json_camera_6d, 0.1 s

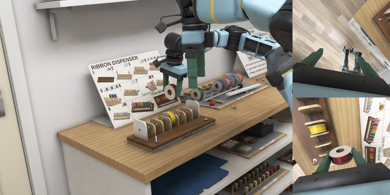R 107 -27 1439, -5 91 42, -68 -34 65, 62. L 130 -51 873, 8 96 28, 30 -29 91, 110. Base. Camera 523, -8 -96 -28
{"right": {"position": [0.107, -0.027, 1.439], "rotation": [-0.734, 0.252, -0.630, -0.677, -0.337, 0.654], "gripper": 0.062}, "left": {"position": [0.130, -0.051, 0.873], "rotation": [-0.949, -0.007, 0.315, 0.304, -0.288, 0.908], "gripper": 0.110}, "base": [0.000, 0.000, 0.000]}

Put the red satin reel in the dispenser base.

{"right": {"position": [0.080, -0.014, 1.394], "rotation": [-0.739, 0.251, -0.626, -0.672, -0.340, 0.657], "gripper": 0.050}, "left": {"position": [0.130, -0.051, 0.873], "rotation": [-0.949, -0.007, 0.315, 0.304, -0.289, 0.908], "gripper": 0.110}, "base": [0.000, 0.000, 0.000]}
